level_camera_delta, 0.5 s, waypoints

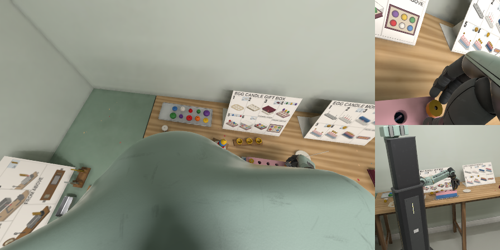R 605 780 111, 0 100 -1, 73 0 69, 35, tips 20 29 149, 31 83 150, 8 83 150, -13 49 80. Base. Camera 1684, 0 90 44, 100 0 0

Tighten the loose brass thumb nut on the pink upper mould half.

R500500501501422501491t500505500i500495500m500496500r500500500 B500500500
